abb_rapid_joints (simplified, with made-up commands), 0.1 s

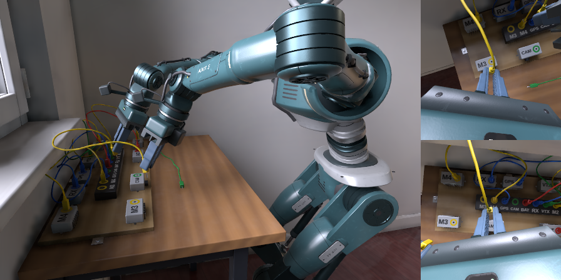R joints 93 -14 -96 45 76 -68 31, 611 139 904, 45 12 -88, 50 -86 14, 11. L joints 116 56 -122 117 72 -61 49, 500 250 901, 47 0 -88, -25 -96 -14, 11. Torso joints 313. Base. Camera 342 861 1155, 2 -95 -30, -100 -2 0
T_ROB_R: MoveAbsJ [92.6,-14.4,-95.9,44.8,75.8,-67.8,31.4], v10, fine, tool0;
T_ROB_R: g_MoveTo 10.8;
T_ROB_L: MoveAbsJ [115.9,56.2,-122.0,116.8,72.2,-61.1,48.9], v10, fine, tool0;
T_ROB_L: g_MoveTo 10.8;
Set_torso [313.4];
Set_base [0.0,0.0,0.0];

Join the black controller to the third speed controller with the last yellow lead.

T_ROB_R: MoveAbsJ [89.4,-17.0,-97.1,41.2,70.4,-59.8,40.5], v200, fine, tool0;
T_ROB_R: g_MoveTo 0.0;
T_ROB_L: MoveAbsJ [110.8,57.7,-122.0,117.1,60.2,-54.9,60.3], v300, fine, tool0;
T_ROB_L: g_MoveTo 0.0;
Set_base [-0.1,0.0,0.0];
